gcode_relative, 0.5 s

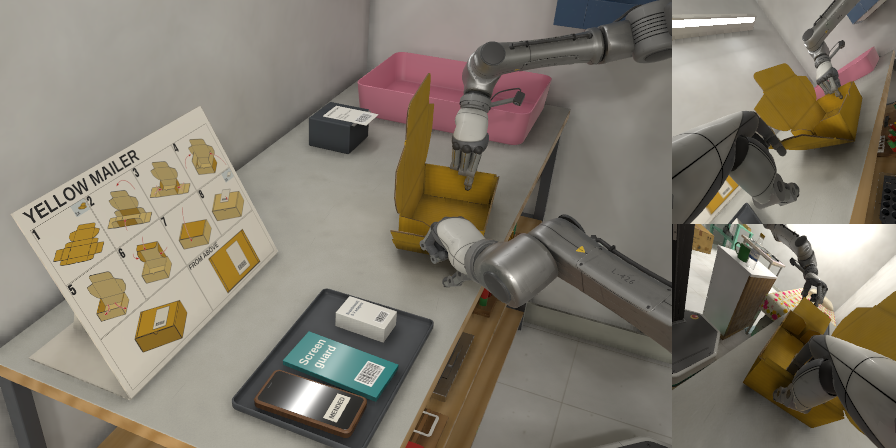R 587 -182 827, -1 7 -100, -19 98 7, 0, tips 18 45 134, 17 67 134, 7 50 67, -11 47 60. L 507 179 859, 41 -33 -85, -67 53 -52, 27, tips 14 -20 134, 16 -81 135, 7 -47 80, -11 -43 71. Base. Camera 210 1111 1512, 40 -75 -52, -88 -48 2

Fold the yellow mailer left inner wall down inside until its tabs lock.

T1 G91 G1 X0.1 Y-0.4 Z-0.2
T1 M100 (thumb) -1.0 0.9 0.1
T2 G91 G1 X12.1 Y-53.7 Z25.5 A0.6 B0.3 C-4.9 S27.6
T2 M100 (index) 0.0 -0.9 0.0
